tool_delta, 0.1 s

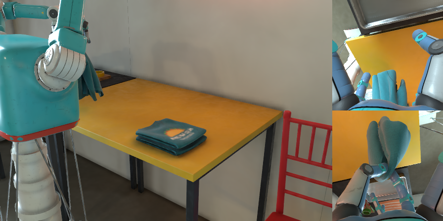R -374 251 1429, 0 100 0, -98 0 19, 3, tips 0 -6 123, 96 0 108, 0 10 122, -97 0 108. L -514 330 1603, 0 100 0, 13 0 99, 100, tips 0 57 123, 96 0 108, 0 -56 123, -96 0 108. Base. Camera 534, 0 36 93, 100 1 0

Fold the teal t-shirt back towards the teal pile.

R501504500500500516497t500502499i501500499m500497498r500500499 L500500500500500500501t500500500i500500500m500500500r500500500
